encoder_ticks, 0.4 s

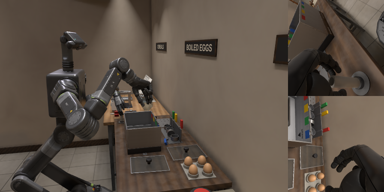R joints 58 65 -18 124 77 -92 -12, 429 -317 1093, 31 -29 -90, 68 74 -1, 37, tips 15 21 124, 24 73 126, 7 73 125, -10 40 66, -21 39 60. L joints -9 42 22 121 83 -91 -81, 320 325 832, 31 0 -95, -1 100 0, 34, tips 15 -22 124, 24 -71 126, 6 -71 125, -10 -40 66, -21 -39 60. Torso joints 269. Base. Camera 289 -1274 1368, 13 96 -24, 99 -14 -2
2710,2786,1840,3454,2920,996,1913,37,15,21,124,24,73,126,7,73,125,-10,40,66,-21,39,60,1942,2522,2302,3427,2996,1009,1131,34,15,-22,124,24,-71,126,6,-71,125,-10,-40,66,-21,-39,60,269,0,0,2048

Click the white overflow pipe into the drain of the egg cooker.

2710,2787,1840,3455,2920,996,1913,36,15,21,124,24,72,126,7,73,125,-10,40,67,-21,39,59,1942,2522,2302,3427,2997,1009,1131,19,15,-29,124,24,-61,126,7,-63,125,-11,-40,67,-21,-39,59,269,0,0,2048
